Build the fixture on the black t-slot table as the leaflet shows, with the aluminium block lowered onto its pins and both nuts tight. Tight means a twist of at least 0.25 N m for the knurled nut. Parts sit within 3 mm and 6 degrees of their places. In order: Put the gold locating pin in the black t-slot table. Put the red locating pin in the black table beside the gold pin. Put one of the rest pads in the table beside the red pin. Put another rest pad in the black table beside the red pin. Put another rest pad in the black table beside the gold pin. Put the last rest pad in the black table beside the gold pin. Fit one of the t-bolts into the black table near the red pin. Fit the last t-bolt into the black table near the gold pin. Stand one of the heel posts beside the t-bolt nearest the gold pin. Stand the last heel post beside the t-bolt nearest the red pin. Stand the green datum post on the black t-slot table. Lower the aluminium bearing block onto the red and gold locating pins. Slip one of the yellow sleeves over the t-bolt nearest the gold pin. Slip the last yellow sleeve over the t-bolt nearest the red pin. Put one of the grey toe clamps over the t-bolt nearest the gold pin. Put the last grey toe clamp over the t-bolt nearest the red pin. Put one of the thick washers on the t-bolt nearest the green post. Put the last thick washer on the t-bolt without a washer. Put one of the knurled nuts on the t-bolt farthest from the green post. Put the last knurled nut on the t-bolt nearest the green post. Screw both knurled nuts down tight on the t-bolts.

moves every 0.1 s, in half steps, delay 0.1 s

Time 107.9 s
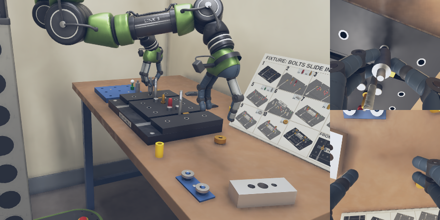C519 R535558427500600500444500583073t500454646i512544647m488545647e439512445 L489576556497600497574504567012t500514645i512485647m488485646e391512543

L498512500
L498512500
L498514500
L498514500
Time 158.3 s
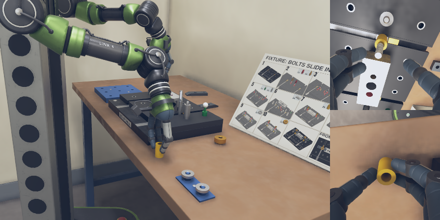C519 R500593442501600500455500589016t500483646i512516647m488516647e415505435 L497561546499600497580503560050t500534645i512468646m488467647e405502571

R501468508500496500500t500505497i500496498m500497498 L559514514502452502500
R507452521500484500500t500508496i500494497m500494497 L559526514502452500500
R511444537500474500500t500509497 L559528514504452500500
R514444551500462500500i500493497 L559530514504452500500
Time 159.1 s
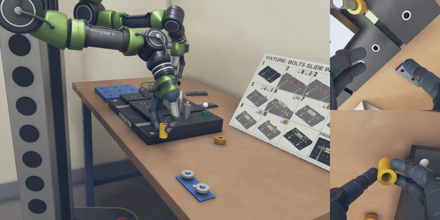C519 R503580452501600499434501575014t500484645i512515647m488516646e415505430 L516567550499600498540502592050t500534645i512467646m488467647e427510560

R519460568502452500500 L557528514502452500500
R517460565502452500500 L559528514502452500500
R517458565500452500500 L559528514502452500500
R519458566500452500500 L557528514502452500500
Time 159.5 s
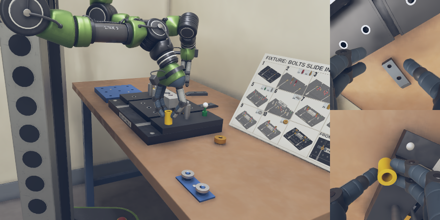C519 R506574463501600500417501555014t500484645i512515647m488516646e419506427 L525572552499600498514502599050t500534645i512467646m488467647e440512556

R519458568500452500500 L557530514502452500500
R519460566502452500500 L557530514502452498500
R517460565502452500500 L557530514502452498500
R517458565502452500500 L557530514500452498500
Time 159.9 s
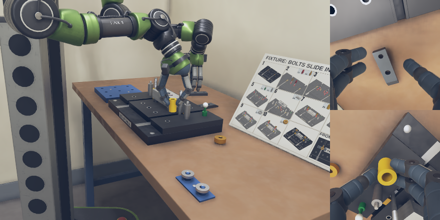C519 R509567473500600500405501531014t500484645i512515647m488516646e423507427 L535577555499600499487501599050t500534645i512467646m488467647e453511553

R517458565500452500500 L557532514500452500500
R517458565500452500500 L553540516500454500500
R517460565500452500500 L549550514502458500500
R519460568502452500500 L535556511502468500500
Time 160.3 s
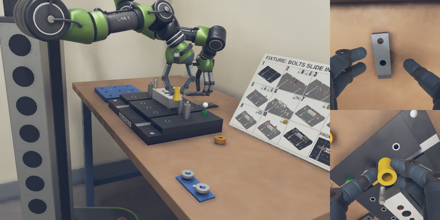C519 R512562482500600500400500508014t500484645i512515647m488516646e428508429 L543581557500600499464501593050t500534645i512467646m488467647e468508552

R517462565502454500500 L522554506500480498500
R518468561502456500500 L508538503500490498500
R514480555500460498500 L502520500
R511500545500468500500
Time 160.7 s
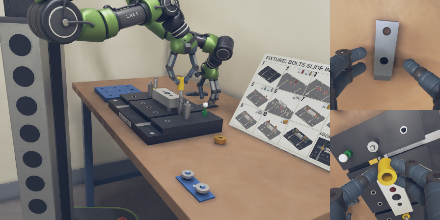C519 R516555494500600500402500478014t500484645i512515647m488516646e434510434 L549591558500600500448500585050t500534645i512467646m488467647e478504551

R506516530500478500500
R503518516502488500500
R502512506502494500500
R500504502
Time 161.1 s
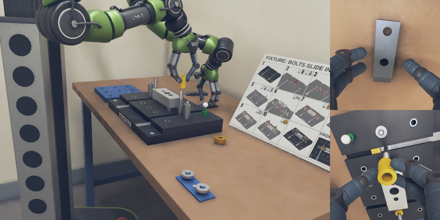C519 R517556500500600500407500464014t500484645i512515647m488516646e437511436 L550592558500600500447500585050t500534645i512467646m488467647e479504551

hold
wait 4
R496498500
hold
hold
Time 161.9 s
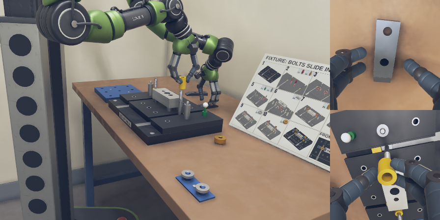C519 R518557501500600501407500463014t500484645i512515647m488516646e437511436 L550592558500600500447500585050t500534645i512467646m488467647e479504551

hold
R498500500
R498502500496500502500t500506498i500492497m500493498
R496506500494500506500
R496510500
R496514500496500504500
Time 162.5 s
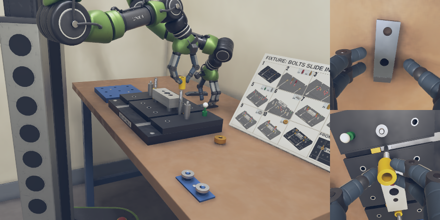C519 R517557501499600499407499463014t500484645i512515646m488515646e438511437 L550592558500600500447500585050t500534645i512467646m488467647e479504551

R498514500498500502500
R498514500
R498514498
hold
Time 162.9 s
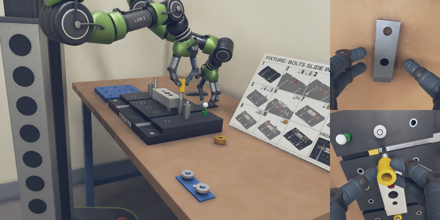C519 R517559501497600497407496463014t500484645i512515646m488515646e439511438 L550592558500600500447500585050t500534645i512467646m488467647e479504551

hold
hold
hold
R498514500
R498530500
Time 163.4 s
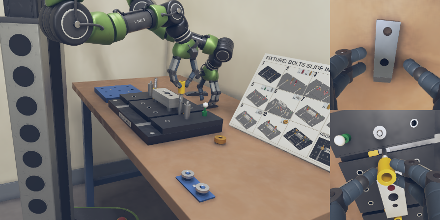C519 R517561500497600497407496463014t500484645i512515646m488515646e439511437 L550592558500600500447500585050t500534645i512467646m488467647e479504551

R498544500
R498550500
R498552500500500500500
R498554500
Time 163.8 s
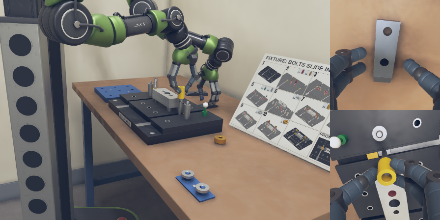C519 R517567501497600497407496463014t500484645i512515646m488515646e439511437 L550592558500600500447500585050t500534645i512467646m488467647e479504551

R498554500
R498552500500500500500
R498546500
R498538500
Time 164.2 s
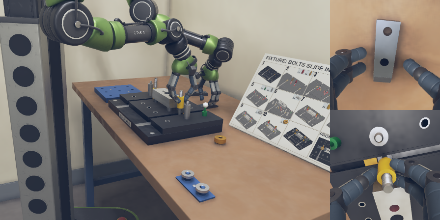C519 R517575501497600497407496463014t500484645i512515646m488515646e439511438 L550592558500600500447500585050t500534645i512467646m488467647e479504551

R498524500500500500500
hold
R498504500
hold
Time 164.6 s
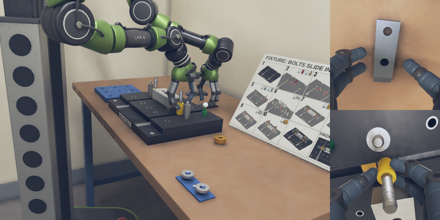C519 R517580501496600497407495463014t500484645i512515646m488515646e439511438 L550592558500600500447500585050t500534645i512467646m488467647e479504551

hold
Rt500505499i500494498m500496499 L498512500t500496500i500504500m500505499
Rt500502500i500498500m500498500 L498524500t500497500i500502500m500503499
Rt500499500i500501500m500501500 L498532500t500494499i500504499m500505499
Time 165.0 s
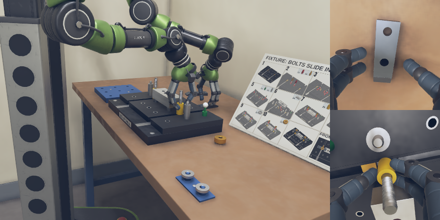C519 R517581500497600497407496463014t500484645i512515646m488515646e439511438 L550592558500600500447500585049t500533645i512468646m488467647e479504551

R500498500t500498500i500502500m500502500 L498530500t500499500i500501500m500501500
R500486500t500497500i500503500m500503500 L498520500t500496499i500503500m500503500
R500470500t500496500i500504500m500504500 Lt500499500i500500501m500500501
R498458500t500493500i500508500m500508500 Lt500496500i500503500m500503500
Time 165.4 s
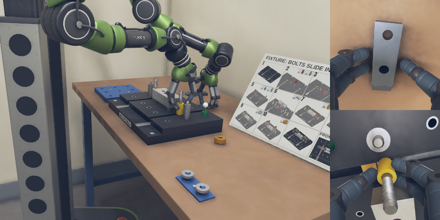C519 R517580500496600497407495463019t500481645i512517647m488517647e439511438 L550597558500600500447500585041t500529645i512471646m488471646e482503551

R496458500 Lt500501501i500500501m500500501
R496470500
Li500499500m500499500
Rt500499500
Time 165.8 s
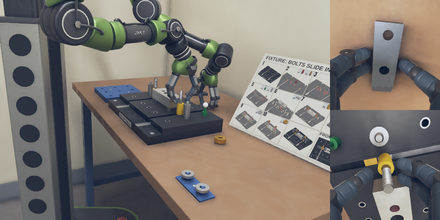C519 R517574501497600497407496463032t500475645i512524647m488524647e439511438 L550597558500600500447500585039t500528645i512472647m488472647e482502551

Lt500501500m500498500
Lm500499500
Lt500502500
R500488496500502500500t500494500i500506500m500506500 Lt500495500i500505500m500505500
R501470488500504500500 Lt500495500
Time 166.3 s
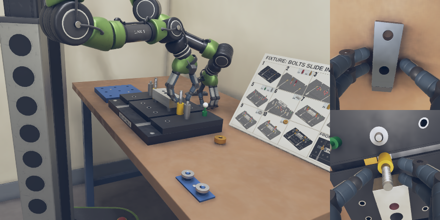C519 R517573501496600497407495463034t500474645i512525647m488525647e439511438 L550598558500600500447500585040t500529645i512472646m488472647e482502551

R503460464500512500500t500495500
R503464428500524498500 Lt500495500i500505500m500505500
R505480396500534498500i500501500 Lt500495500i500505500m500505500
R507498372498542498500 Lt500495500i500500501m500501500
